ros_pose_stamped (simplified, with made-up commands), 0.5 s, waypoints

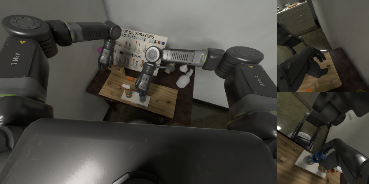R 307 -11 924, 4 8 -100, -96 29 -1, 17, tips 15 29 124, 24 60 125, 6 61 125, -10 43 56, -22 42 51. L 474 262 950, 17 30 -94, 97 -19 12, 28, tips 15 -25 125, 24 -68 125, 6 -68 125, -10 -40 66, -21 -39 59. Base. Head 4 64. Camera 58 5 1427, 44 3 -90, 6 -100 0
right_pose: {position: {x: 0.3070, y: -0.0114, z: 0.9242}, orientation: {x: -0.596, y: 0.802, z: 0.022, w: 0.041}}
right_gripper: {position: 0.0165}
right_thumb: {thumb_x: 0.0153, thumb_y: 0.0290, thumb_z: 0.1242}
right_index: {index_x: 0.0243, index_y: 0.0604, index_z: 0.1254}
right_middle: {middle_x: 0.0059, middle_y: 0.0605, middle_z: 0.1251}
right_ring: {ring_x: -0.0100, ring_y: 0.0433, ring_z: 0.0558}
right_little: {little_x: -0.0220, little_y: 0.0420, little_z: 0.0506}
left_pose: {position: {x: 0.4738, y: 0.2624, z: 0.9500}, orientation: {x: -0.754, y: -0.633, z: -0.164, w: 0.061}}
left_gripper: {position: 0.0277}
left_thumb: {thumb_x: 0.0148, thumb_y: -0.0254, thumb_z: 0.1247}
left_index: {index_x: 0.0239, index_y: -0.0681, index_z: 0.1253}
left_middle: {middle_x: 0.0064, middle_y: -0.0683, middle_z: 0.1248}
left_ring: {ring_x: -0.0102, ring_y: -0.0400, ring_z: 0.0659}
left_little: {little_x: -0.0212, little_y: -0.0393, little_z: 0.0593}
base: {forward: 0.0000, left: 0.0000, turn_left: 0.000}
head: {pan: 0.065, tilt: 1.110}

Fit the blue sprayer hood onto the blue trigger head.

right_pose: {position: {x: 0.3070, y: -0.0120, z: 0.9234}, orientation: {x: -0.596, y: 0.802, z: 0.021, w: 0.040}}
right_gripper: {position: 0.0188}
right_thumb: {thumb_x: 0.0153, thumb_y: 0.0278, thumb_z: 0.1243}
right_index: {index_x: 0.0243, index_y: 0.0615, index_z: 0.1254}
right_middle: {middle_x: 0.0060, middle_y: 0.0616, middle_z: 0.1251}
right_ring: {ring_x: -0.0102, ring_y: 0.0436, ring_z: 0.0556}
right_little: {little_x: -0.0214, little_y: 0.0413, little_z: 0.0511}
left_pose: {position: {x: 0.4740, y: 0.2622, z: 0.9497}, orientation: {x: -0.754, y: -0.633, z: -0.164, w: 0.061}}
left_gripper: {position: 0.0280}
left_thumb: {thumb_x: 0.0149, thumb_y: -0.0255, thumb_z: 0.1247}
left_middle: {middle_x: 0.0064, middle_y: -0.0684, middle_z: 0.1247}
left_ring: {ring_x: -0.0104, ring_y: -0.0403, ring_z: 0.0654}
left_little: {little_x: -0.0209, little_y: -0.0393, little_z: 0.0593}
